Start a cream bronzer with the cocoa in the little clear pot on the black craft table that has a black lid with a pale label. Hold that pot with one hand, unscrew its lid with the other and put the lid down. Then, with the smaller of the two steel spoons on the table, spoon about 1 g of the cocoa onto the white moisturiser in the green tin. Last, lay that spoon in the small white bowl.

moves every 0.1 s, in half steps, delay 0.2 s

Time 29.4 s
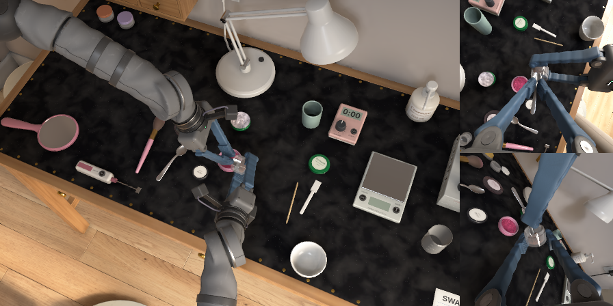C563 R493765379516536592553419523036e465744237 L483760379543590491478501402003e382665408

L503496497493500471500
L503498497493500474500
L503498497494500476500
L503498497494500478500
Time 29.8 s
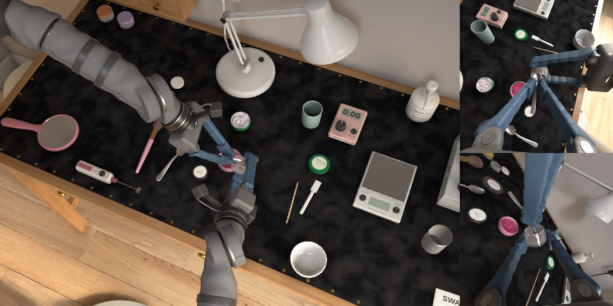C563 R493765379516536592553419523036e465744237 L483760379557581487478500402003e375668411

L504498499496500480500
L502500499495500483500
L500500500497500484500
L496500501498500486500
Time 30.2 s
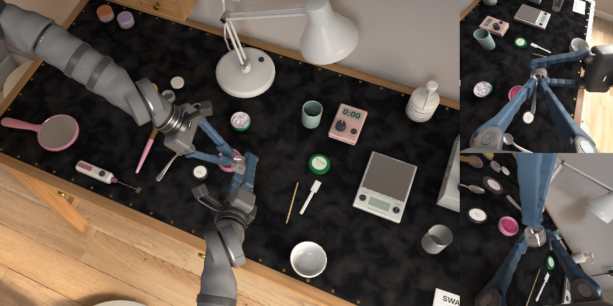C563 R493765379516536592553419523036e465744237 L484759378565575485478500402003e371672413

L490500501497500487500
L486500502498500489500
L481500503
L480502504499500496500
